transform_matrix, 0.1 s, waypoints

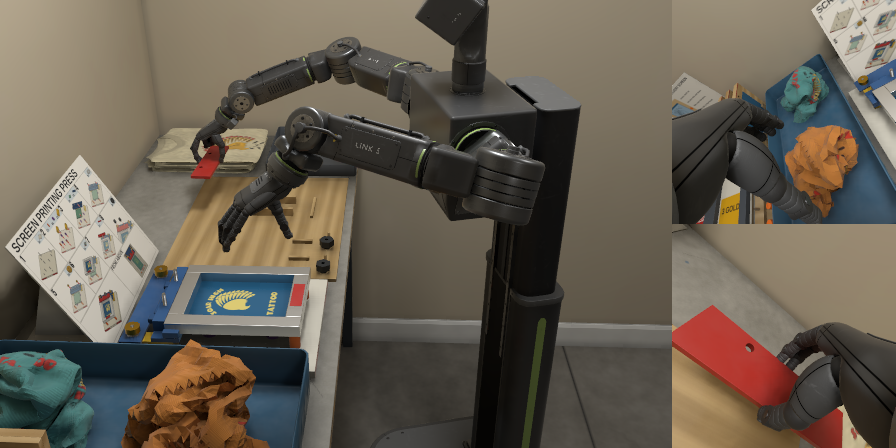R 555 -580 128, 0 0 -100, 95 -32 0, 47, tips 12 10 104, 20 69 106, 6 70 105, -8 35 47, -18 35 42. L 501 284 361, 0 0 -100, -100 0 0, 81, tips 13 10 103, 18 -89 104, 3 -90 105, -11 -90 102, -24 -88 86. Base. Camera 568 1341 962, -16 -86 -48, -98 19 -2
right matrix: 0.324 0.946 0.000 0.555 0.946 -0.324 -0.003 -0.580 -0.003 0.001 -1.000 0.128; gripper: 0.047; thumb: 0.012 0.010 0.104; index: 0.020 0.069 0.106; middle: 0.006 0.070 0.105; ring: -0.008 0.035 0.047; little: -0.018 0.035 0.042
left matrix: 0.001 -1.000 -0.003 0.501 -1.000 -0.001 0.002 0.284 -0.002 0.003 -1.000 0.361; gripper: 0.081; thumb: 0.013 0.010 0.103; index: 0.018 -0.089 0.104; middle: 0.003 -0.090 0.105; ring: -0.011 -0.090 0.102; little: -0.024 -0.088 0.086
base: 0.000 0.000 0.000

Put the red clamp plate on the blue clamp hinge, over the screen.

right matrix: 0.324 0.946 0.006 0.573 0.946 -0.324 0.001 -0.484 0.003 0.005 -1.000 0.151; gripper: 0.032; thumb: 0.013 0.026 0.102; index: 0.020 0.061 0.105; middle: 0.005 0.062 0.104; ring: -0.008 0.035 0.048; little: -0.018 0.034 0.043
left matrix: 0.001 -1.000 -0.001 0.501 -1.000 -0.001 0.001 0.284 -0.001 0.001 -1.000 0.360
